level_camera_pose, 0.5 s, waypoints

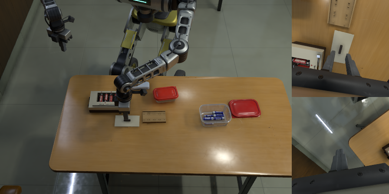R -429 1078 1210, 0 100 0, 89 0 -46, 0. L -105 1174 867, 0 100 0, -2 0 -100, 30. Base. Camera 1755, -1 77 64, 100 1 0
R393770553500600500589500454000 L474794467500600500498500400030 B500500500

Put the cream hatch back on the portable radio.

L474804467500600500497500400030
